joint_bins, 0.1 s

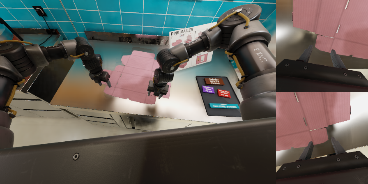R joints 94 21 -122 119 -58 -12 24, 416 -148 69, 2 7 -100, -35 -93 -7, 60. L joints 83 24 -102 88 -73 -2 -47, 537 178 69, -3 -7 -100, -35 -93 7, 60. Torso joints 838. Base. Camera 116 -7 656, 50 -5 -86, -11 -99 0

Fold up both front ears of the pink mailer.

124 127 127 125 129 124 126 138 125 127 127 124 131 127 125 140 128 128 128 128
